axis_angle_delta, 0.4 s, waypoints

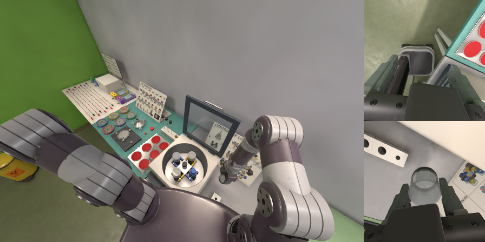R 323 -159 982, 0 0 -100, 98 22 0, 54. L 102 485 1067, 0 1 -100, 98 -18 0, 94. Base. Camera 18 23 1731, 66 18 -73, 26 -97 0

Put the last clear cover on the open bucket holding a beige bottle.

right position: -1.4 4.2 5.3; rotation: 0.00 0.01 1.00 33.9; gripper: 5.0
left position: 0.0 0.0 0.0; rotation: 0.15 -0.98 -0.09 0.1
base: 0.0 0.0 0.0
